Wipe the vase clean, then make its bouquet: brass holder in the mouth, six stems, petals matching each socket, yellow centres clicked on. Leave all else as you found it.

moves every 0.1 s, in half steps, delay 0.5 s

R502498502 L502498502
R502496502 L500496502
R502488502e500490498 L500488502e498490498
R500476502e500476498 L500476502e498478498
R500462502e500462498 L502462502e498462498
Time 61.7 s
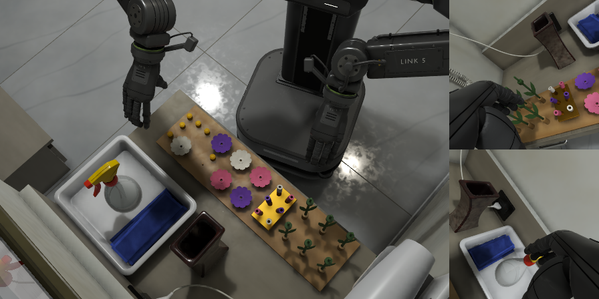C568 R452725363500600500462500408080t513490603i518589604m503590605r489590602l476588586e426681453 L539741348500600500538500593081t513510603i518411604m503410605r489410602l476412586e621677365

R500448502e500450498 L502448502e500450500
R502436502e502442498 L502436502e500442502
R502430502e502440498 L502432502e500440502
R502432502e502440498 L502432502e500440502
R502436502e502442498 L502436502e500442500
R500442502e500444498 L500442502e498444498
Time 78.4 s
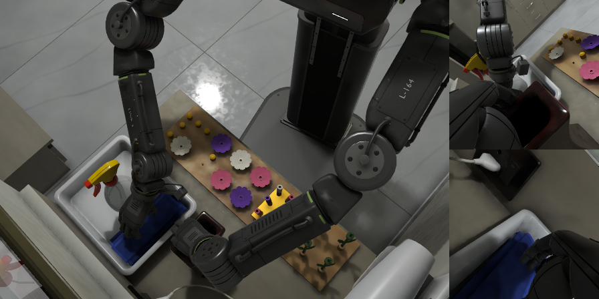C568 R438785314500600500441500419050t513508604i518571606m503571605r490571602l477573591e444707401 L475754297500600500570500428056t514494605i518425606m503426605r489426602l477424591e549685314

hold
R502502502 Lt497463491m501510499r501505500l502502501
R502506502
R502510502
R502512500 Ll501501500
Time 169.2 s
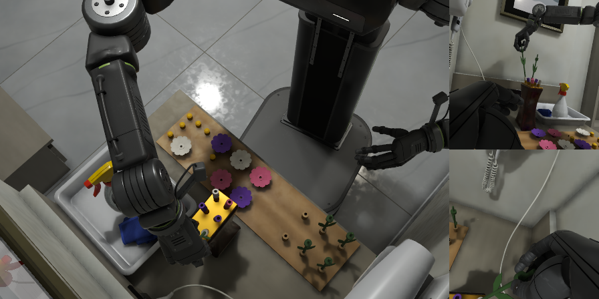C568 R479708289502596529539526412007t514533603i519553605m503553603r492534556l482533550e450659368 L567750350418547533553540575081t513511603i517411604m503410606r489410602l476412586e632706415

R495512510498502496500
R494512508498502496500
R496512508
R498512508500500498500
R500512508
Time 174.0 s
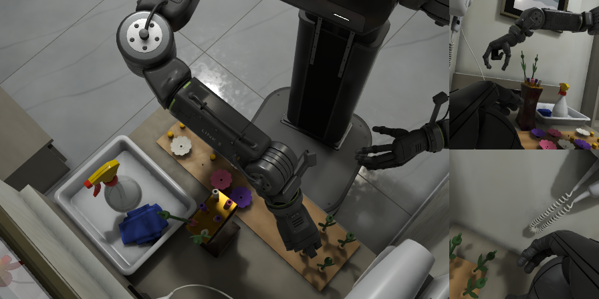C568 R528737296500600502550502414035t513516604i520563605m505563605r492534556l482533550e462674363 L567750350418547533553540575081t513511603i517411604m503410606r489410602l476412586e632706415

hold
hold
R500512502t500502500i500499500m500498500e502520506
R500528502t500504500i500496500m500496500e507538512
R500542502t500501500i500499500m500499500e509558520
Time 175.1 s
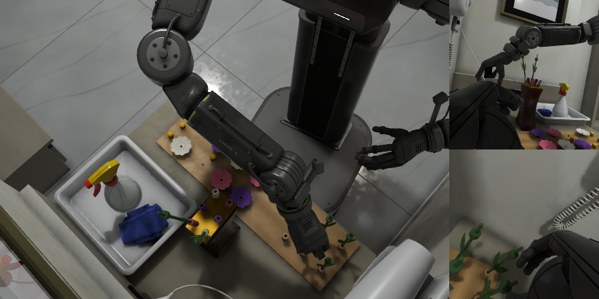C568 R532751297500600500551500414030t513518604i520561605m505561605r492534556l482533550e467686365 L567750350418547533553540575081t513511603i517411604m503410606r489410602l476412586e632706415

Rt500497501m500501501r500500501l500500501
R498498502
hold
Rt500504500i499498500m499498500
Rt501510498i499495499m499495498
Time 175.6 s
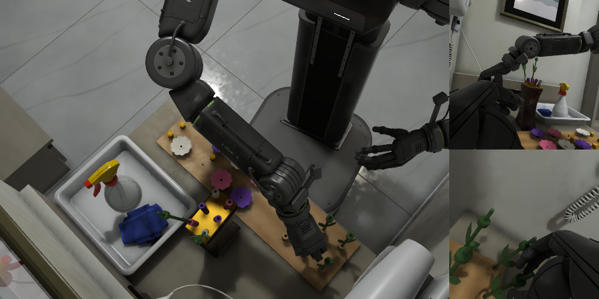C568 R532758297500600500551500414025t513521604i520560605m506559605r492534555l482533549e469692367 L567750350418547533553540575081t513511603i517411604m503410606r489410602l476412586e632706415

Rt501510498
Rt501510498i499495499m499495498
Rt501508498i499495498m499495498
Rt501508498i500495499
Rt500509497m499495498
Rt500510497i500495499
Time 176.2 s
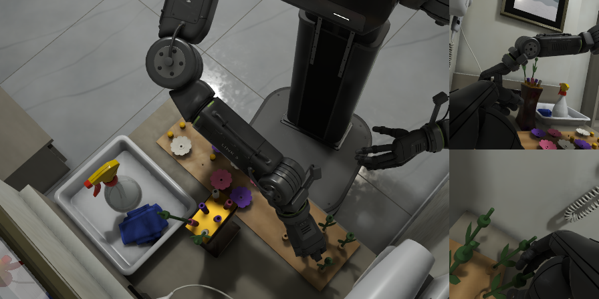C568 R532758297500600500551500414017t513526604i519556604m504556604r492534556l482533550e469692367 L567750350418547533553540575081t513511603i517411604m503410606r489410602l476412586e632706415

hold
hold
Rt500508497
hold
hold
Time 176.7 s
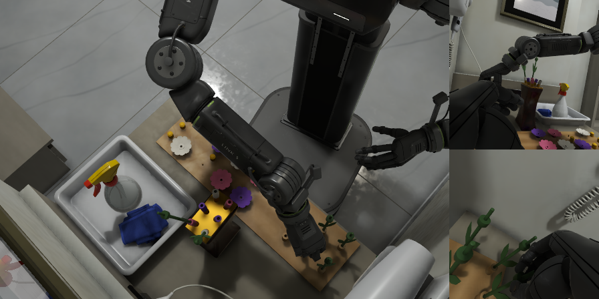C568 R532758297500600500551500414008t514532603i519553604m503553603r492534556l482533550e468692367 L567750350418547533553540575081t513511603i517411604m503410606r489410602l476412586e632706415

R500476502
R496450504
R487426511500504498500
R471414518500508496500
R449402527498512492500
R432392536497518490500e412454533
R420386542495522490500
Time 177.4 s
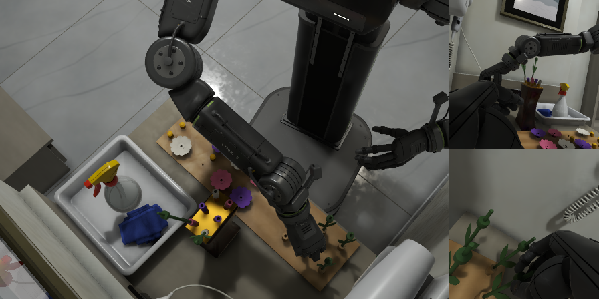C568 R532755297500600500551500414007t514532603i519552604m502553603r492534556l482533550e468691367 L567750350418547533553540575081t513511603i517411604m503410606r489410602l476412586e632706415

R414386545495524488500
R410388547495526488500
R406390545495528486500
R402392545495530486500
R400396545495532484500e422458580
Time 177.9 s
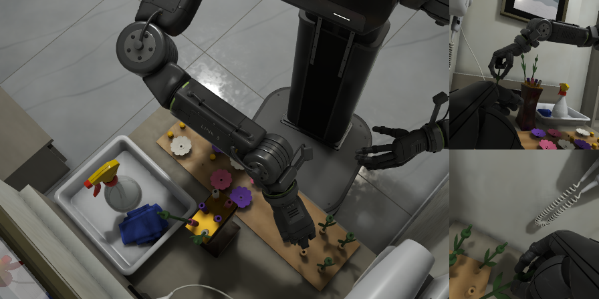C568 R522736301504600498543496410007t514532603i519552604m502553603r492534556l482533550e453683372 L567750350418547533553540575081t513511603i517411604m503410606r489410602l476412586e632706415

R396402546497532484500e426456586
R390406546497532484500e433456592
R384414544497530486500e437460599
R380422542495528488500e444462605
R380444536495524490500
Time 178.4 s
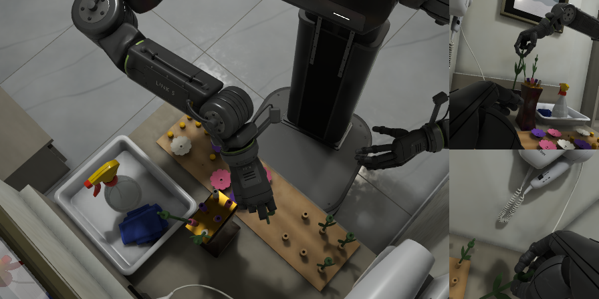C568 R504714310512599492524489404007t514532603i519552604m502553603r492534556l482533550e436675386 L567750350418547533553540575081t513511603i517411604m503410606r489410602l476412586e632706415

R385468530495522490500
R405506517498518492500
R430534506498514494500
R462554498500510496500
R488556495
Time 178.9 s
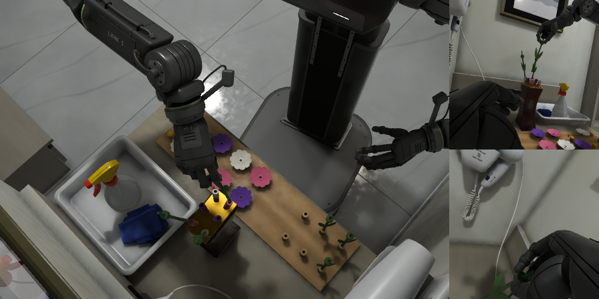C568 R484698318519597486505485401007t514532603i519552604m502553603r492534556l482533550e425669401 L567750350418547533553540575081t513511603i517411604m503410606r489410602l476412586e632706415

R500540494
R504522498
hold
hold
hold
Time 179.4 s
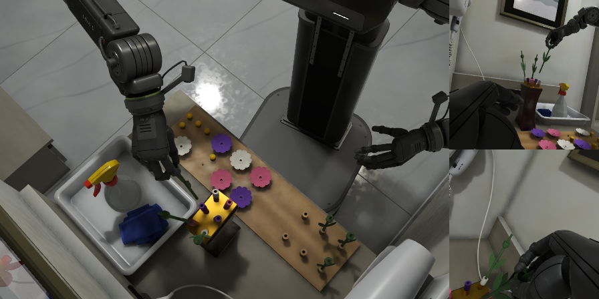C568 R468702320522596482493483402007t514532603i519552604m502553603r492534556l482533550e421669415 L567750350418547533553540575081t513511603i517411604m503410606r489410602l476412586e632706415

hold
R506500502
R510502499
hold
R506502500
R504504502
R502504502
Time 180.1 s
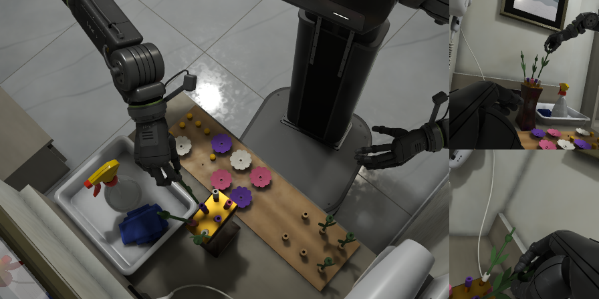C568 R468706319522596482493483402007t514532603i519552604m502553603r492534556l482533550e422672415 L567750350418547533553540575081t513511603i517411604m503410606r489410602l476412586e632706415

R502504502
R502504500
R504504500
R504506500
hold
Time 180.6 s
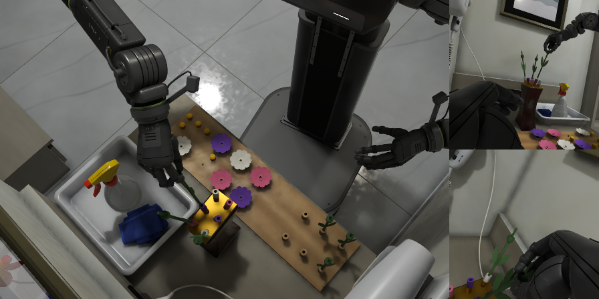C568 R470707319522596482493483402007t514532603i519552604m502553603r492534556l482533550e422672414 L567750350418547533553540575081t513511603i517411604m503410606r489410602l476412586e632706415

R502506502
R502508502498500498500
R502512502
R502514502498500498500
R502514502498500498500
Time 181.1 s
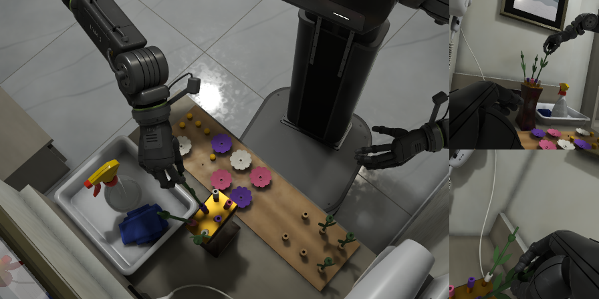C568 R470708319522596482493483402007t514532603i519552604m502553603r492534556l482533550e422673414 L567750350418547533553540575081t513511603i517411604m503410606r489410602l476412586e632706415

R502514502496500498500
R502514504
R502514502
R502514502
R504512500
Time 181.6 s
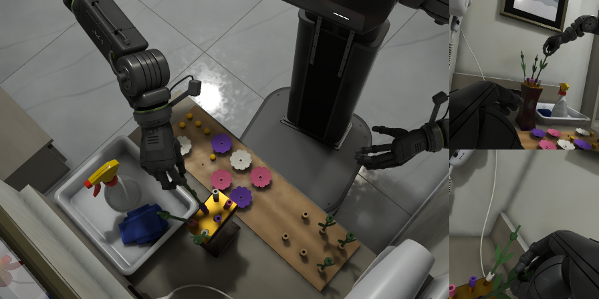C568 R470710319523595481492483402007t514532603i519552604m502553603r492534556l482533550e422675414 L567750350418547533553540575081t513511603i517411604m503410606r489410602l476412586e632706415

R504512500
hold
hold
hold
hold
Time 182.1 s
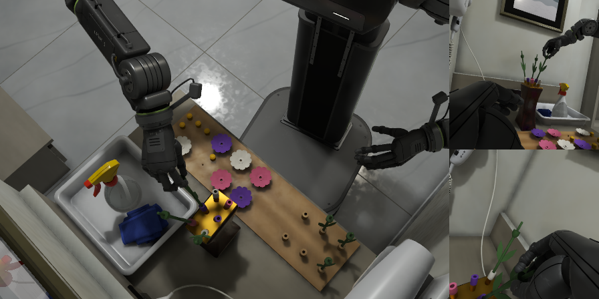C568 R470713319524595480492481402007t514532603i519552604m502553603r492534556l482533550e423676415 L567750350418547533553540575081t513511603i517411604m503410606r489410602l476412586e632706415

Rt500506498i500497499m500497499
Rt500502500i500499500m500499500
Rt500499500i500501500m500501500
Rt500499500m500501500
Rt500498500i500502500m500502500
Rt500498500i500503500m500502500
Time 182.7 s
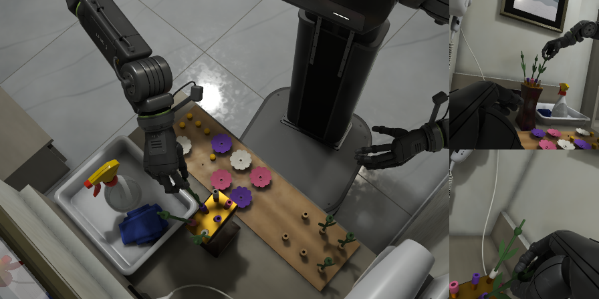C568 R471714318524595480492481402007t514532603i519552604m502553603r492534556l482533550e423677415 L567750350418547533553540575081t513511603i517411604m503410606r489410602l476412586e632706415

Rt500492500i500506500m500506500
Rt500488501i500508501m501508501
Rt499489501m502507501
Rt499492501m503504502
hold
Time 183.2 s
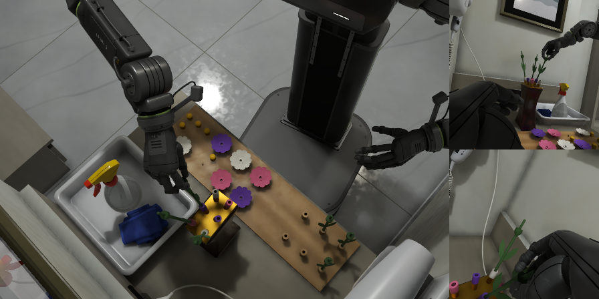C568 R471714318524595480492481402012t513530603i519554604m502555603r492534556l482533550e423677415 L567750350418547533553540575081t513511603i517411604m503410606r489410602l476412586e632706415

hold
Rt500499500i500501500
hold
R500496502
R496478506e494482504
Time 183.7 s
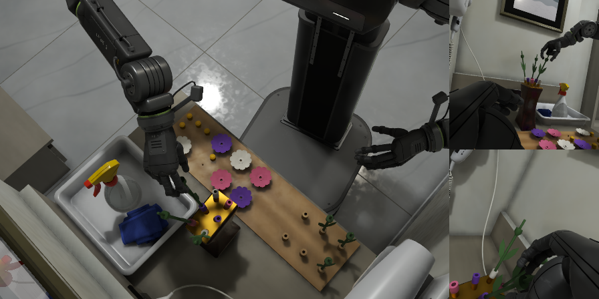C568 R471714318524595480492481402033t513517605i519563605m504563605r492534556l482533550e423677415 L567750350418547533553540575081t513511603i517411604m503410606r489410602l476412586e632706415

R493454510e490468509
R493436514
R501430518500498500500
R529440520502494504500
R563456521502490506500
R599482517504486508500
R623504509505482510500
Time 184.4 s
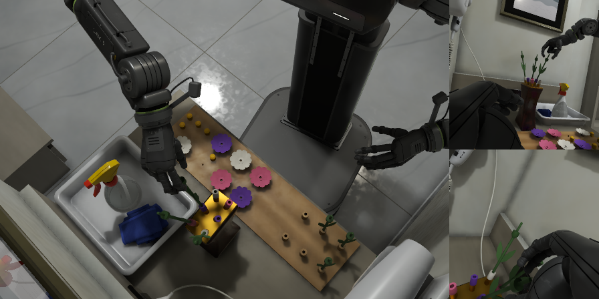C568 R470710319524595480492481402035t512516605i519563605m505564606r492534556l482533550e422675415 L567750350418547533553540575081t513511603i517411604m503410606r489410602l476412586e632706415

R636528501507478512500
R640542493507476514500e552524389
R637556487507476516500e562526387
R633562483507476516500e570526390
R629568481507474516500e581530396
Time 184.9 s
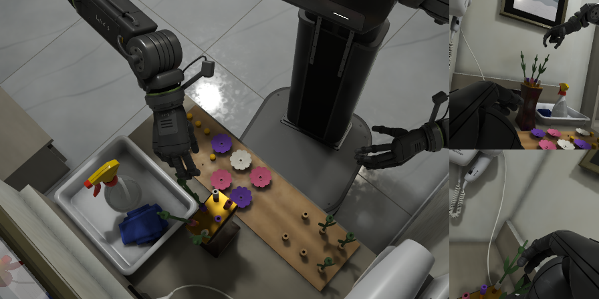C568 R480701323522596482498482402035t512515605i519563605m505564606r492534556l482533550e422670413 L567750351418547533553540575081t513511603i517411604m503410606r489410602l476412586e632706415

R627572479507474516500e587532403
R625578475505474516500e595534411
R621584474505474514500e600534421
R617588472505476514500
R609592472505478512500
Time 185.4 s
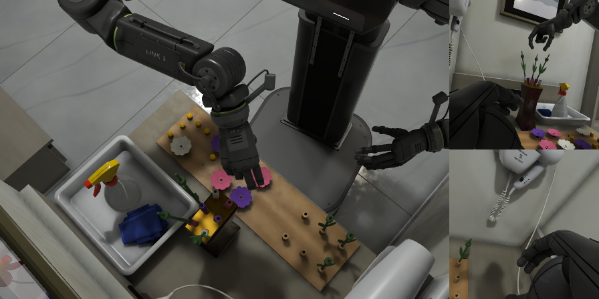C568 R509713319514599492517489402035t512515605i519564605m505564606r492534556l482533550e435676387 L567750350418547533553540575081t513511603i517411604m503410606r489410602l476412586e632706415

R599596475505482512500
R583594476503484510500
R557584485502488506500
R532570492
R512544497
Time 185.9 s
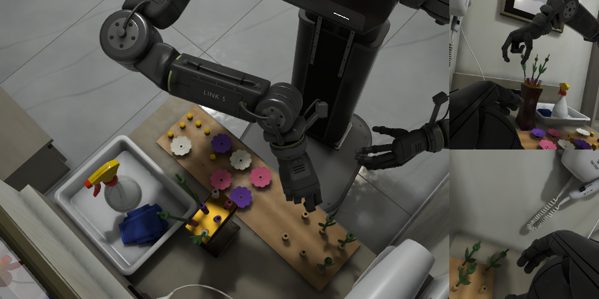C568 R531728314505600497534496406035t512515605i519564605m505564606r492534556l482533550e450682373 L567750350418547533553540575081t513511603i517411604m503410606r489410602l476412586e632706415

hold
hold
R498502502
hold
hold
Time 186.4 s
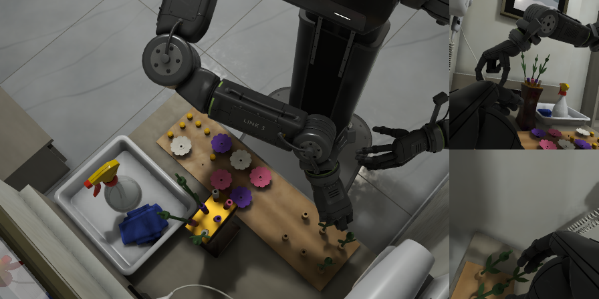C568 R544745310500600500542501409035t512515605i519564605m505564606r492534556l482533550e467689366 L567750350418547533553540575081t513511603i517411604m503410606r489410602l476412586e631706415

hold
R500512502t500503500i500498501m500497500e505526512
R500528502t500504500i500496501m500496500e511544519
R500542502t500502500i501500500m500499500e516560529
R498548504t500507499i500497499m500496499r500500499l501500499e518560531
R498546502t500501500m500499500l501500500e518552529
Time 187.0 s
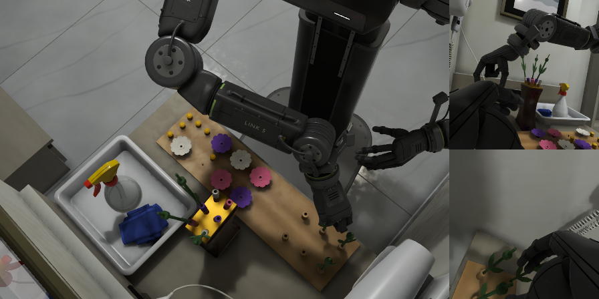C568 R544747310500600500542500409035t512515605i519564605m505564606r492534556l482533550e468691367 L567750350418547533553540575081t513511603i517411604m503410606r489410602l476412586e631706415

R498540502i500498500e515540523
R500526502e511526515
hold
R500504504
hold
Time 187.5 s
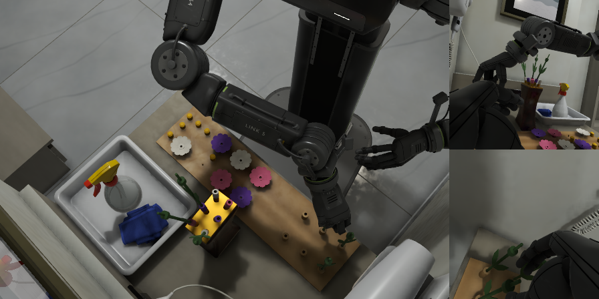C568 R544752310500600500542500409028t513519604i520561605m505560605r492534556l482533550e470699370 L567750350418547533553540575081t513511603i517411604m503410606r489410602l476412586e632706415

hold
Rt501506500i498498500m499497500
Rt500507499i499495499m499495498
Rt501510498
Rt501510498i500495499m499495498
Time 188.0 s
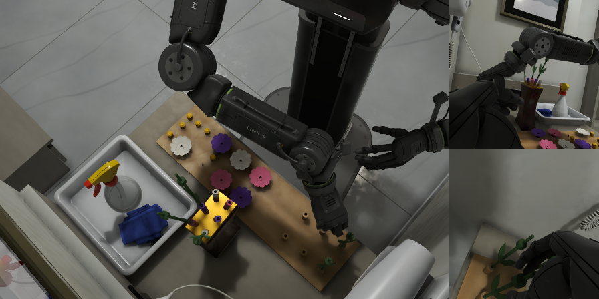C568 R544758310500600500542500409027t512520605i520559605m505559606r492534555l483533550e473704374 L567750350418547533553540575081t513511603i517411604m503410606r489410602l476412586e632706415

Rt501509498i500495499m499495498
Rt501508498i500495499
Rt501509497i500495499m500495498
Rt500510497
hold
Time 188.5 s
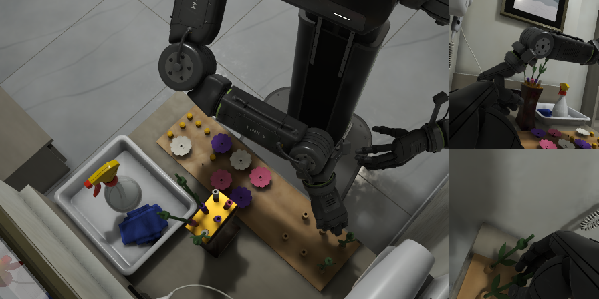C568 R544758310500600500542500409012t514529603i519554604m504554604r492534555l483533550e473704374 L567750350418547533553540575081t513511603i517411604m503410606r489410602l476412586e632706415

hold
R498478502i499496498
R498454500
R490428499500498502500
R482414497502496504500
R466398492506494506500
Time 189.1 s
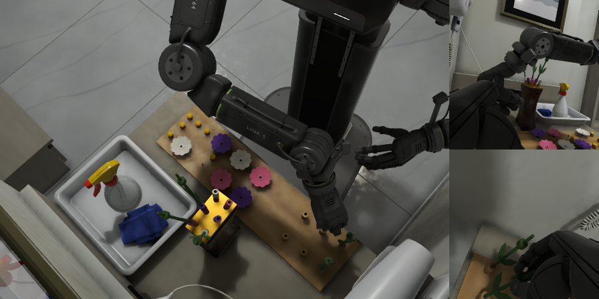C568 R544758310500600500542500409007t514532603i519552604m503553603r492534555l483533550e472704374 L567750350418547533553540575081t513511603i517411604m503410606r489410602l476412586e632706415

R453388488508492508500e461430474
R441382485511488509500e457420474
R435382483511486509500e453402474
R429384482511486511500e453388476
R425386480513486511500e455372478
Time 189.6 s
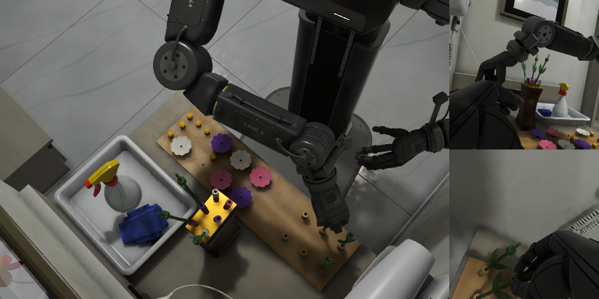C568 R543747309499600501543501410007t514532603i519552604m503553603r492534555l483533550e469699371 L567750350418547533553540575081t513511603i517411604m503410606r489410602l476412586e632706415

R419390480513486513500e459370486
R415394479513484513500e466376494
R407400477513486511500e468380504 Le502498500
R401410477513486511500e472390509 Le502500498
R393426476511488509500e475408515
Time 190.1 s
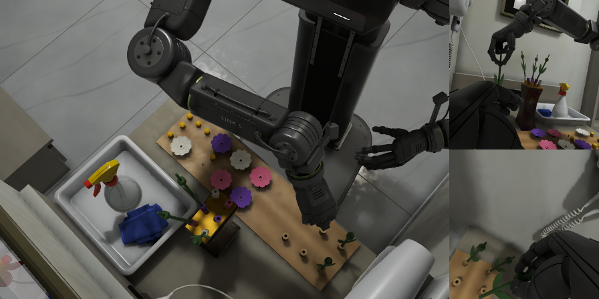C568 R532726306493600506549509413007t514532603i519552604m503553603r492534555l483533550e461684367 L567750350418547533553540575081t513511603i517411604m503410606r489410602l476412586e632706415

R393444478511488509500
R403474483
R419502492506494506500
R444526499504496504500
R464538506
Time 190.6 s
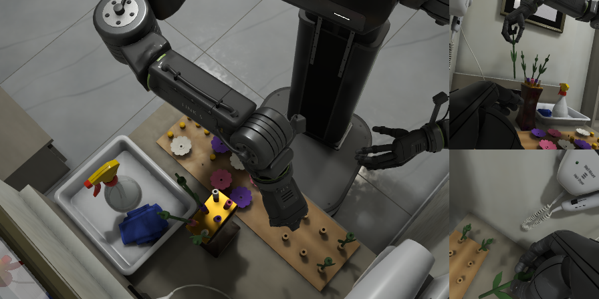C568 R512705301483597514557522421007t514532603i519552604m503553603r492534555l483533550e453656367 L567750350418547533553540575081t513511603i517411604m503410606r489410602l476412586e632706415

R482532507
hold
hold
hold
hold
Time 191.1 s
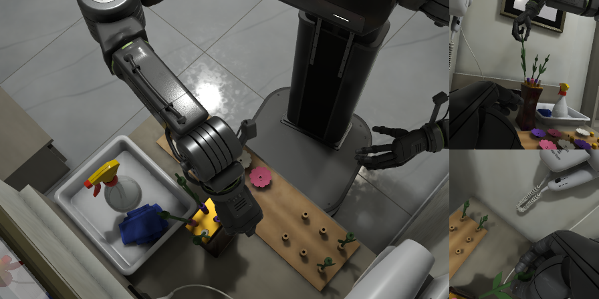C568 R495702299478596518560528425007t514532603i519552604m503553603r492534555l483533550e449655370 L567750350418547533553540575081t513511603i517411604m503410606r489410602l476412586e632706415

hold
R496500506
R494502508
R494504508
R496504506
R496504504
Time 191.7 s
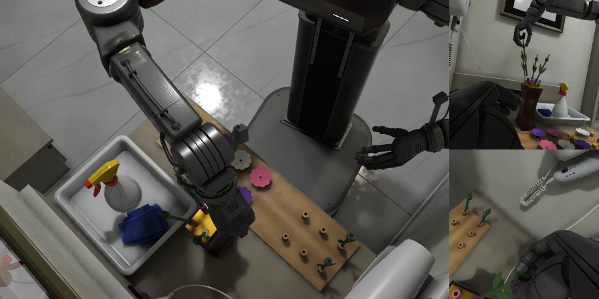C568 R493705299478596519560529426007t514532603i519552604m503553603r492534555l483533550e448656370 L567750350418547533553540575081t513511603i517411604m503410606r489410602l476412586e632706415

R498504504
R498504504
R498504504
R498504504
R498504504
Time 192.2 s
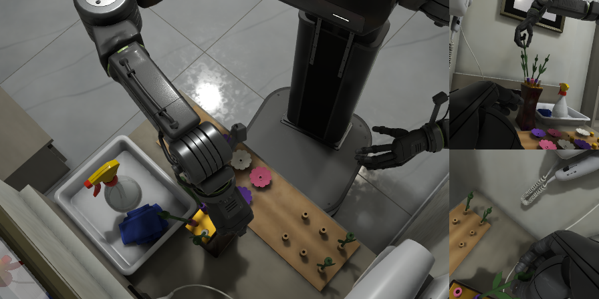C568 R493706300478596518560528426007t514532603i519552604m503553603r492534555l483533550e447657371 L567750350418547533553540575081t513511603i517411604m503410606r489410602l476412586e632706415

R498504504
R496506504
R498508504
R498510504500500502500
R498512504
